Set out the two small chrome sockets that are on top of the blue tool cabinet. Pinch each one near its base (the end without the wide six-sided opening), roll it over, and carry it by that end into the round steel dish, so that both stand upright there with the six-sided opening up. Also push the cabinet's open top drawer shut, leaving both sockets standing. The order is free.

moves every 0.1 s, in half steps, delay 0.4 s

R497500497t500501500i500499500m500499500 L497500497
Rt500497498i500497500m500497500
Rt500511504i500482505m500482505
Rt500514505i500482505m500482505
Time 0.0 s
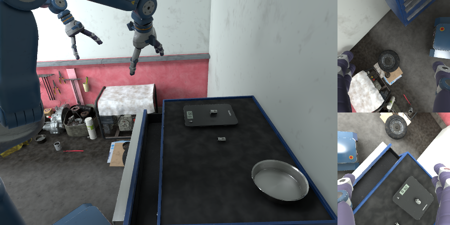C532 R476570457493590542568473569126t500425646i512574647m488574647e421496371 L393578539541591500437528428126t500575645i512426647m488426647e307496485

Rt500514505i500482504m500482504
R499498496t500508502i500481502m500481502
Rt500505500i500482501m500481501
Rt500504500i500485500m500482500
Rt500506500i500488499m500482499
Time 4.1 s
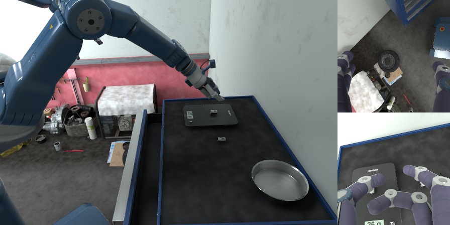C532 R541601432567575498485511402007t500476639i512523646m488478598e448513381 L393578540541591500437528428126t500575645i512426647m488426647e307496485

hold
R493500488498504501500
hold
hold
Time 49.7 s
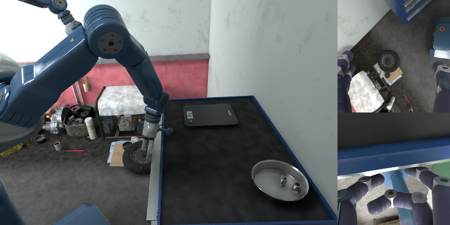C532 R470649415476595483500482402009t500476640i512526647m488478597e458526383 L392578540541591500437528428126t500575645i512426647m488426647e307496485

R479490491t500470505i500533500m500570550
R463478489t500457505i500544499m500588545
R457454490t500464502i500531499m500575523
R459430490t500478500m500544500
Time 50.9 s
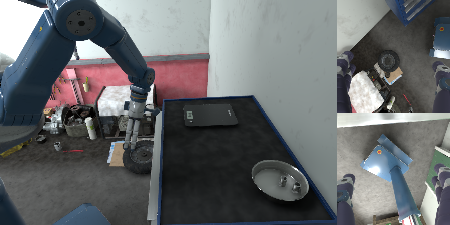C532 R460625415476596483500483402126t500425646i512574647m488574647e446511372 L393578539541591500437528428126t500575645i512426647m488426647e307496485

R500498492
hold
hold
hold
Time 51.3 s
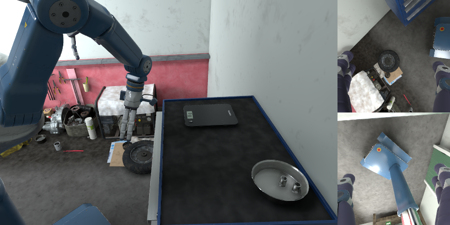C532 R458617416476596483500482402126t500425646i512574647m488574647e440507368 L392578539541591500437528428126t500575645i512426647m488426647e307496485

hold
hold
hold
hold
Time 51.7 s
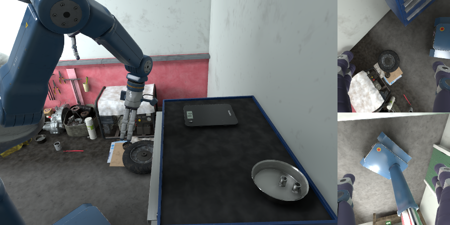C532 R459617416476595483500482402126t500425646i512574647m488574647e440507368 L393578539541591500437528428126t500575645i512426647m488426647e307496485

hold
hold
hold
hold
hold
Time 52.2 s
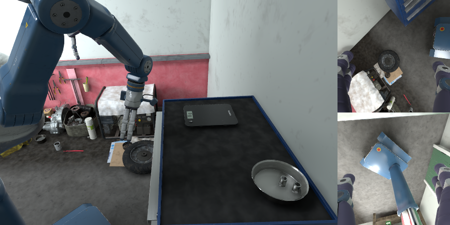C532 R459617416476595483500482402126t500425646i512574647m488574647e440507368 L393578539541591500437528428126t500575645i512426647m488426647e307496485

hold
hold
hold
hold
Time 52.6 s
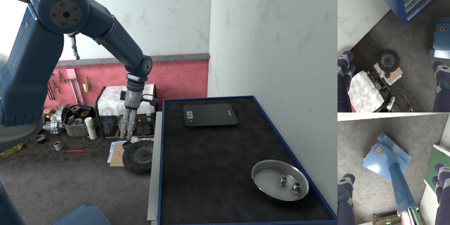C532 R459617416476595483500482402126t500425646i512574647m488574647e440507368 L392578539541591500437528428126t500575645i512426647m488426647e307496485

hold
